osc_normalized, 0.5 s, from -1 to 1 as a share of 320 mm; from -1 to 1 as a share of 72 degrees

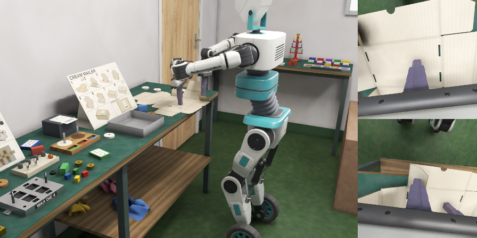R 403 -71 50, -1 14 -99, -3 99 15, 0. L 492 62 15, 1 -17 -99, -4 99 -17, 0. Base. Camera -543 1942 696, 46 -82 -34, -87 -49 1

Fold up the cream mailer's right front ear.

[0.010, 0.047, -0.068, 0.017, -0.002, 0.001, 1.00, 0.011, 0.019, 0.028, 0.002, 0.002, 0.000, 1.00, 0.000, 0.000, 0.000]
